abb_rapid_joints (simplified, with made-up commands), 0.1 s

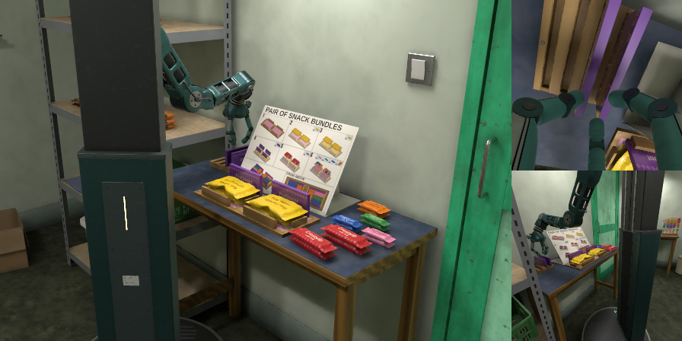R joints 42 26 74 36 -87 109, 469 -270 120, -1 -4 -100, -85 -52 3, 32, tips 0 -24 152, 21 12 152, -21 12 152. Torso joints 777. Base. Camera -1532 -385 730, 94 2 -34, 2 -100 1
MoveAbsJ [41.9,26.0,74.3,35.9,-86.9,108.7], v10, fine, tool0;
g_MoveTo 31.9;
Set_thumb [0.0,-24.3,152.5];
Set_index [20.9,12.1,152.1];
Set_middle [-21.1,12.2,152.5];
Set_torso [777.3];
Set_base [0.0,0.0,0.0];

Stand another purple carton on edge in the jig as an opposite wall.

MoveAbsJ [42.6,35.4,56.2,39.5,-86.8,96.0], v800, fine, tool0;
g_MoveTo 31.8;
Set_index [21.5,12.4,152.1];
Set_middle [-21.7,12.5,152.4];
Set_base [-0.2,0.0,0.0];
